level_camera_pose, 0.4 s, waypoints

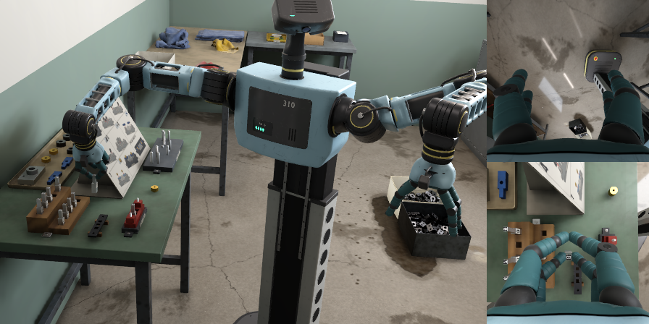R -409 714 1457, 2 86 50, 100 1 -5, 0, tips 19 -5 131, 19 8 131, -19 12 132, -19 -10 132. L 408 548 973, 0 100 0, -84 0 54, 112, tips 19 66 131, 19 -66 131, -19 -66 131, -19 66 131. Base. Camera 867, 2 41 91, 100 -5 0
R398679614502586550600501495000t500500500i500500500m500500500r500500500 L602637493500600500416500554112t500500500i500500500m500500500r500500500 B500500500

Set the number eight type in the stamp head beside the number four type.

R426681609503586550600500495000t500502499i500497499m500492497r500508497
